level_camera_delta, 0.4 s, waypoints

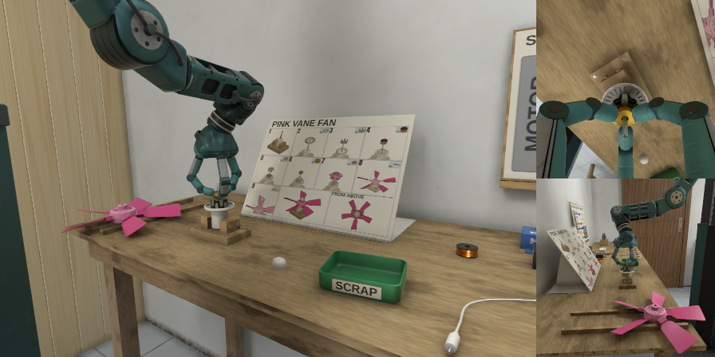R -116 161 753, 1 100 0, 99 -1 -14, 20, tips 0 -19 135, 15 9 136, -15 9 135. Base. Camera 1035, 0 16 99, 100 3 0

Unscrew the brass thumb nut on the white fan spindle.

R499501499500389500485t500508495i488493491m512493491 B500500500
